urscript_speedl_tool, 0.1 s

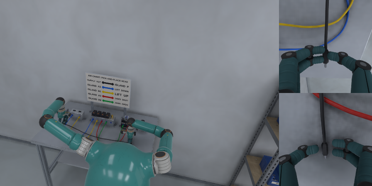R 10 1254 1226, -1 100 0, 6 0 100, 26, tips 0 -22 129, 12 21 131, -12 21 131. L -569 1164 1319, -1 100 -1, -21 -1 -98, 5, tips 0 12 129, 12 -9 132, -12 -10 131. Base. Camera 1258, 4 52 85, 100 -8 0

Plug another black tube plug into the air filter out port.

speedl(in_tool([0.003, 0.000, 0.009, 0.00, 0.35, 0.00]), a=5) # right
rq_move(202) # right
set_thumb([0.000, 0.000, 0.000]) # right
set_index([0.000, 0.000, 0.000]) # right
set_middle([0.000, 0.000, 0.000]) # right
speedl(in_tool([0.000, 0.000, 0.000, 0.00, 0.00, 0.00]), a=5) # left
rq_move(255) # left
set_thumb([0.000, 0.000, 0.000]) # left
set_index([0.000, 0.000, 0.000]) # left
set_middle([0.000, 0.000, 0.000]) # left
set_base([0.000, 0.000, 0.00])
